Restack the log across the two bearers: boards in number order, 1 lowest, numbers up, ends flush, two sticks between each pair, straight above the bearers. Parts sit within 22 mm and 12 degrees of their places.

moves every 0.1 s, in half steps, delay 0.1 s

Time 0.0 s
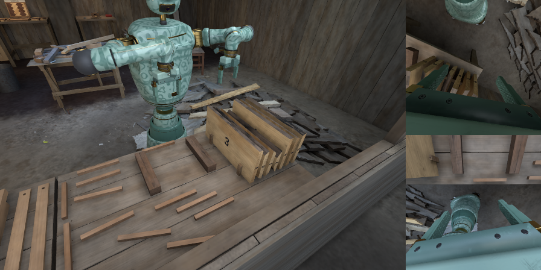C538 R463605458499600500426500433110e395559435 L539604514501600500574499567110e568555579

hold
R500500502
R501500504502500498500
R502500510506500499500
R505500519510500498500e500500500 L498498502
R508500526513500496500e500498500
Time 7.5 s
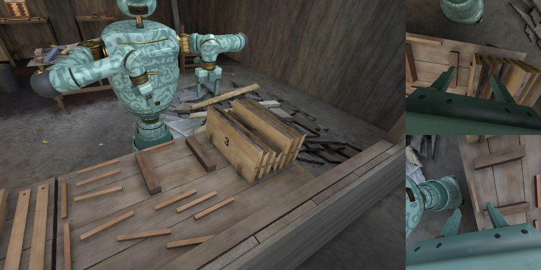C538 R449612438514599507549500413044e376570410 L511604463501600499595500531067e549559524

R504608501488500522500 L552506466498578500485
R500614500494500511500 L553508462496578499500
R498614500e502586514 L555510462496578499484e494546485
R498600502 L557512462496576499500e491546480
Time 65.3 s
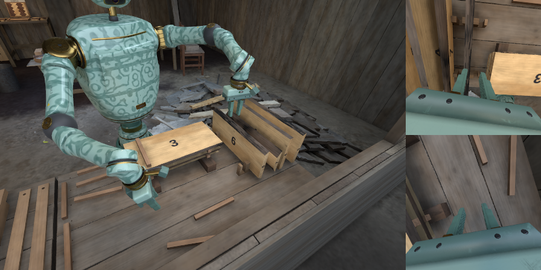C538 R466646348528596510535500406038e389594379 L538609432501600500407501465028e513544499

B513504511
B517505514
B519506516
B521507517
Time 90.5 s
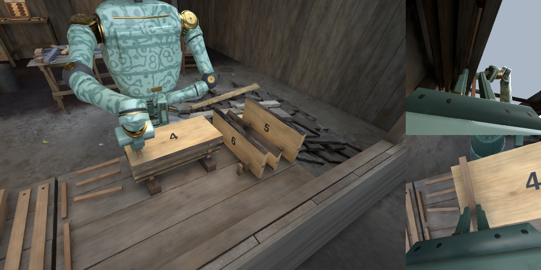C538 R446619385480591536587500549015e399563410 L462625435522500403500400500025e513604513

R515516508 L547414507502502498503e566458504
R504510503 L576414506513502494500e588436508
R500506500500500500523 L594432505526504488500e603418516
L594464507541508484500e600406522
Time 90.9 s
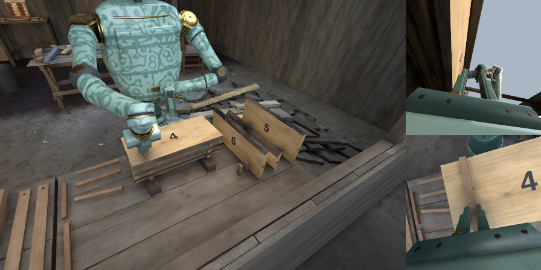C538 R449622387480591536587500549015e403565412 L473610437520506402497400493028e526595514

R500498502 L588490508552512480500
R500490502 L582506509556514478500
R498482500 L580512508558516479500
R498470500498506500500 L579512510558516479500
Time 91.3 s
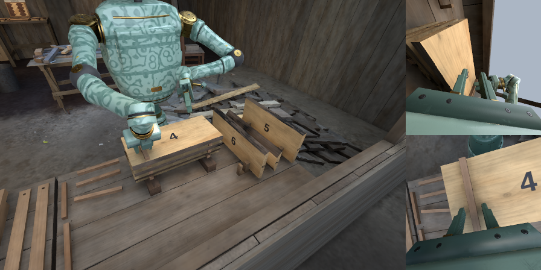C538 R449621387480591536587500549038e403564411 L494608438514543411479413455028e548569520

R494462499496514501500 L581510513556518478500e538382514
R483470493491534503500 L583510513556518476500
R470484487487552506500 L583508513556520476500
R450496480485564506500 L581506515555522474500
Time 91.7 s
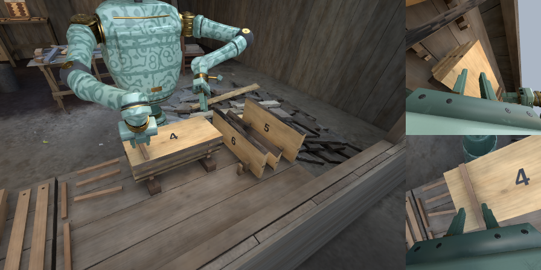C538 R446615386486593534596505528038e394562408 L511610441513573433460442429028e554546522

R437502474483568507500 L580504517555522474500
R428512470481570507500 L580504517553524474500
R426524468481570507500 L582504517553526474500
R426546468483570505500 L590504520548526477500
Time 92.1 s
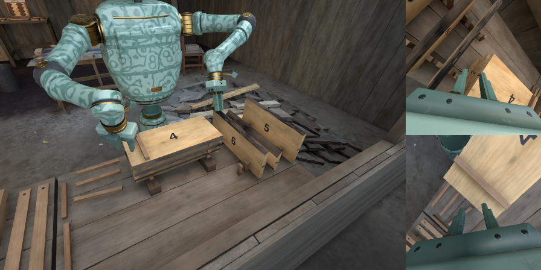C538 R432618380496597525597510478038e374562406 L528611444519590461439479423028e553532520

R426564468483570505500 L596502519543526482500
R424578470483570507500 L598502519531522493500
R424580468481570507500 L598500519522518503500
R426582470481570507500 L598502521515516508500
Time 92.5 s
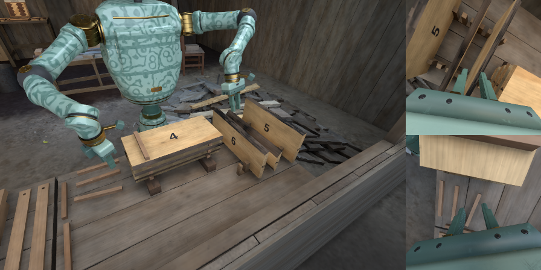C538 R418631374501599515577509437038e362566409 L545612448520596479428500431028e553530521

R432580471481568507500 L596500519513516510500
R447570478485556506500 L596500519513516510500
R464554484487542504500 L594500519513516508500
R481536493493524503500 L598500519515516508500
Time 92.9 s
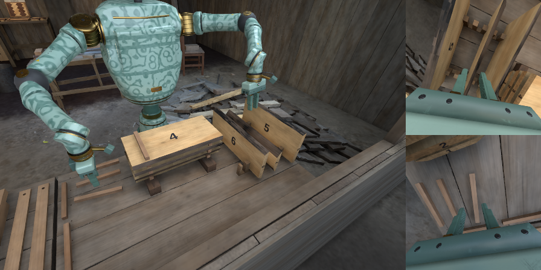C538 R405648368500600502539501408038e354572414 L568612452510599488420501440028e556535527

R492522497 L597502517515516508500
R498512500498502500500 L589506514513514510500e488522460
L573512511511514508500
L547514507507510505500
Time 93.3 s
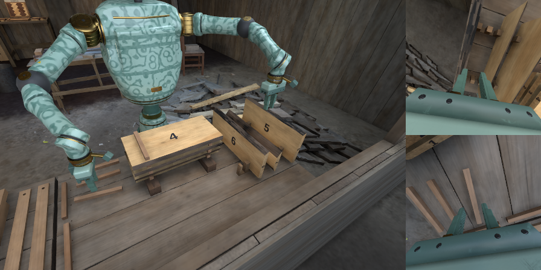C538 R404652367500600500535500406038e354573414 L586614456501600498414499449028e553540519

L526514504504506501500
L510510502502502498500
L504504501
hold
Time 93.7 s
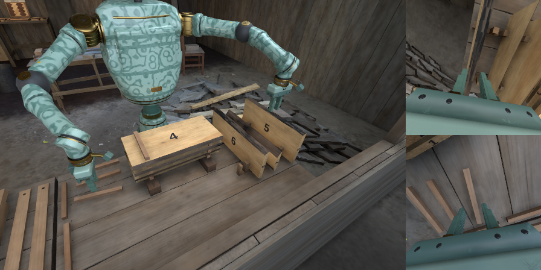C538 R404651368500600500535500406038e354573414 L589616456500600500413500451028e552543516

R500500500 L500500500
hold
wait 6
R502504500 L500502500
R504512501 L500508500
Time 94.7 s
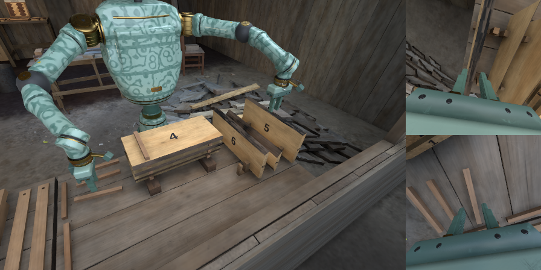C538 R404652367500600500535500406038e354573414 L590616456500600500413500451028e552543516

R504530501502498500500 L500516500
R504544499 L502524502
R502552498500500500500 L502530502500500502500
R500552500 L500530500
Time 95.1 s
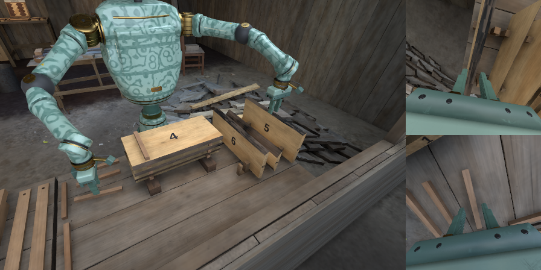C538 R405659367500600501536501407038e359577415 L590620456500600500413500451028e551546514

R500538502 L500530500
R500520502 L500528500
R498506500 L498528502
R498500500500500500462 L500526502
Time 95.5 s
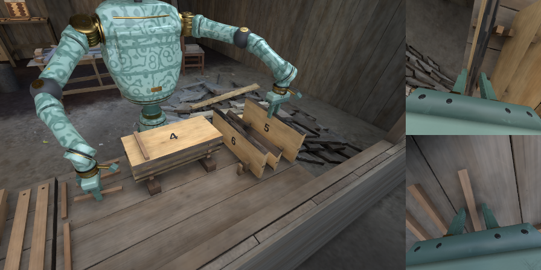C538 R405666367500600501535501406038e361580416 L590626456499600500413499451028e550550512

L500520502
L500510500
R500500500
hold
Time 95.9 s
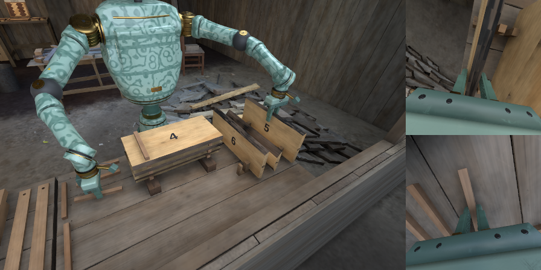C538 R405666367500600501535501406015e361580416 L590630456499600500413499451028e549552512

hold
hold
L500500500500500500472
hold
hold
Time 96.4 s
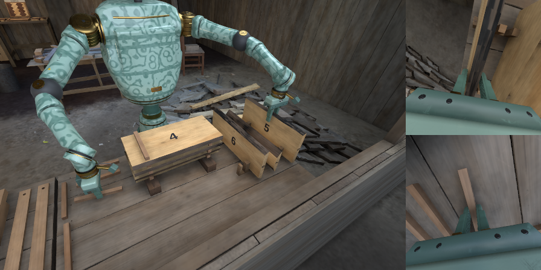C538 R405666367500600501535501407015e361580416 L591630457500600500413500451020e549552512

hold
hold
hold
R500486500
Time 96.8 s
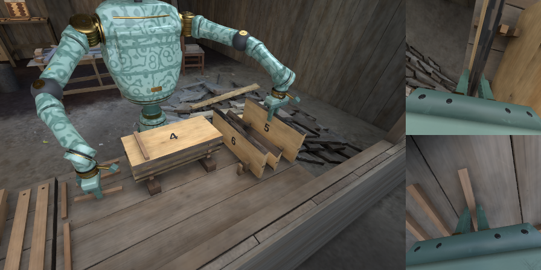C538 R405666367500600501535501407015e361580416 L590630457501600501413501451020e549552511

R500466500
R498430500500496500500
R500400502500492500500
R500380500500480500500
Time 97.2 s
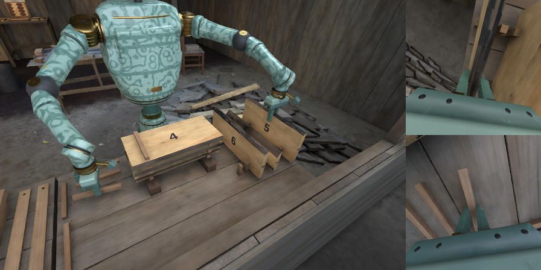C538 R405656367500600500537500407015e355574414 L591630457501600501413501451020e549552511

R504376503502468500500e468442487
R515374508502460500500e478442486
R529378519502458500500
R554390533502458500500
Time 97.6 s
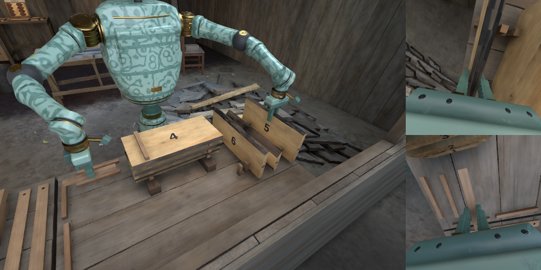C538 R407631368500600500557500418015e350563412 L591630457501600501413501451020e549552511

R576410544500458500500
R597444556500456500500
R606476561502456500500
R610494562502456500500
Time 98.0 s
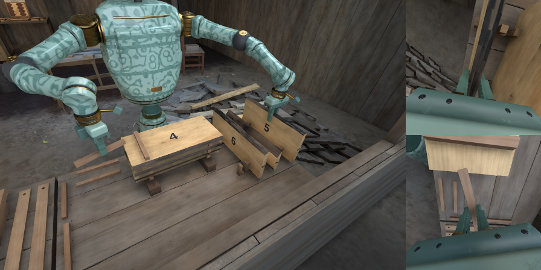C538 R421615376500600500577500436015e356560409 L591630457501600501413501451020e549552511

R608500561500456500500
R608502563500456500500
R607504565500456500500
R605506565500456498500
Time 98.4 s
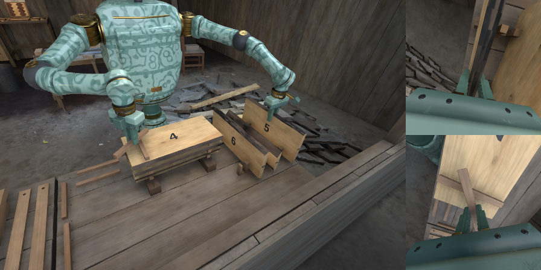C538 R443615390499600500593501463015e373562407 L591630457501600501413501451020e549552511

R605506565500456498500
R603506567500456498500
R605504569500456498500
R604506571500456498500
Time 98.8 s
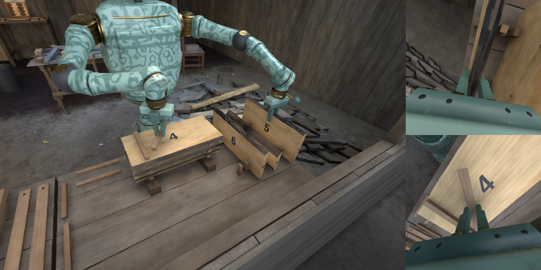C538 R465616403499600501600501495015e393565409 L591630457501600501413501451020e549552512

R602506571498456500500
R601510568498458500500
R599514566500458498500
R582520555500460498500
